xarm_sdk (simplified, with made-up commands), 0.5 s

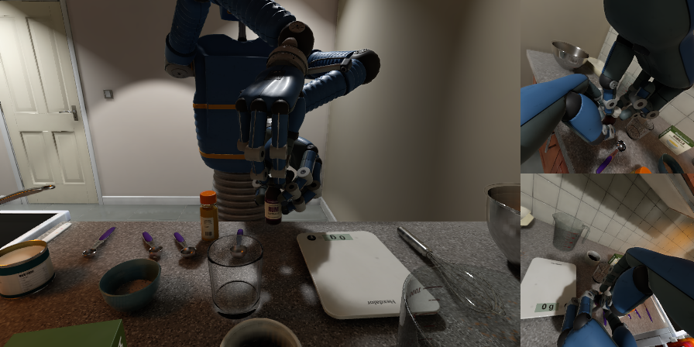R 871 -36 1065, 8 -7 -99, 81 -57 11, 10, tips 27 54 197, 42 88 199, 10 91 199, -18 67 91. L 864 -31 1011, 68 -48 -55, -58 -81 -1, 26, tips 27 -46 198, 42 -98 199, 11 -99 199, -18 -68 91. Camera 1339 -153 1214, -94 17 -30, 18 98 1
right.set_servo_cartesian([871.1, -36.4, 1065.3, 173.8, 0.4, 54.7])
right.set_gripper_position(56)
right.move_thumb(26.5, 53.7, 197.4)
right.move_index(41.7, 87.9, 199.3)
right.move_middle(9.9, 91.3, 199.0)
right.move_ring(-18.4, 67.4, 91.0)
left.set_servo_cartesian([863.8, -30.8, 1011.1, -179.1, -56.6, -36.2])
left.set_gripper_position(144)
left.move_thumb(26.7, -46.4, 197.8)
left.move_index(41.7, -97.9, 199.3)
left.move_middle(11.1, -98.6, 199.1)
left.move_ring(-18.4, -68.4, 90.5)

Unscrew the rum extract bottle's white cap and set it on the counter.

right.set_servo_cartesian([868.8, -36.7, 1067.0, 174.3, -0.2, 101.8])
right.set_gripper_position(0)
right.move_thumb(29.6, 86.1, 185.6)
right.move_index(38.4, 73.0, 193.3)
right.move_middle(9.5, 76.5, 192.0)
right.move_ring(-18.4, 67.3, 90.9)
left.set_servo_cartesian([865.1, -28.6, 1011.5, -179.6, -56.9, -50.0])
left.set_gripper_position(62)
left.move_thumb(29.7, -79.2, 187.3)
left.move_index(39.1, -81.5, 193.6)
left.move_middle(10.1, -82.1, 192.2)
left.move_ring(-18.4, -67.7, 90.7)
